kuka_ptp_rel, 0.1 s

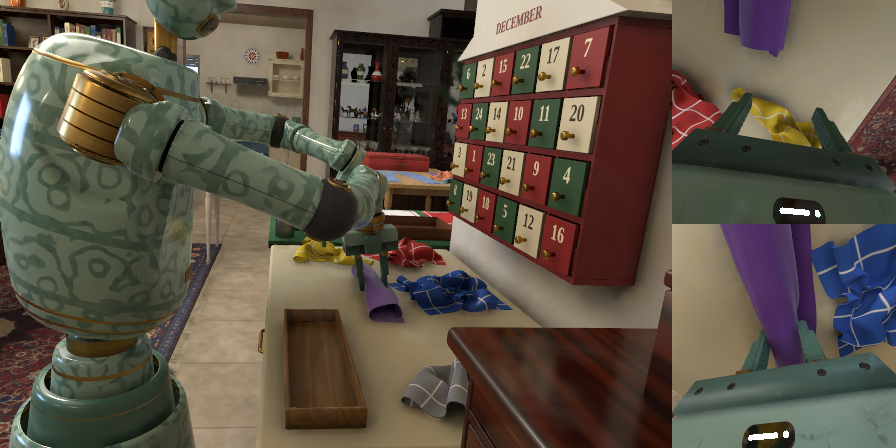R joints 82 0 -82 76 93 -109 18, 548 56 778, 15 0 -99, 99 1 15, 39. L joints 98 53 -96 111 112 -97 -2, 504 243 818, 0 -1 -100, -100 1 0, 84. Torso joints 224. Base. Camera 342 -908 1118, 12 97 -21, 99 -11 6

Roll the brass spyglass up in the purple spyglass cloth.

R: PTP_REL {A1 0.16, A2 -0.42, A3 0.51, A4 -1.40, A5 2.91, A6 -1.06, A7 -0.45}
R: GRIP(28.7)
